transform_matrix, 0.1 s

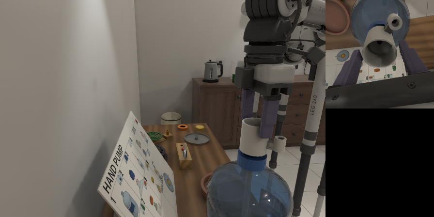R 760 350 341, 0 -1 -100, 37 93 -1, 62. Base. Camera 1105 607 504, -45 -84 -31, -88 48 -2
matrix: -0.930 0.368 -0.001 0.760 0.368 0.930 -0.005 0.350 -0.001 -0.006 -1.000 0.341; gripper: 0.062
base: 0.000 0.000 0.000

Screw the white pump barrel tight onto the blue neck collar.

matrix: -0.963 0.268 -0.003 0.759 0.268 0.963 -0.007 0.350 0.001 -0.008 -1.000 0.341
